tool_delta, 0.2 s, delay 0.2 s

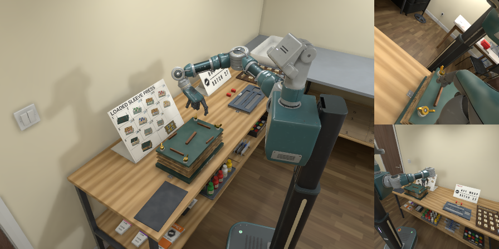R 48 876 1260, 0 100 0, 85 0 -52, 96, tips 15 -12 123, 24 106 124, 6 106 125, -10 41 66, -22 40 59. Base. Camera 1062, 0 61 79, 100 0 0

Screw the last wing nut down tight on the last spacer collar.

R498522444500500500500t500500500i500500500m500500500r500500500l500500500 B500500500
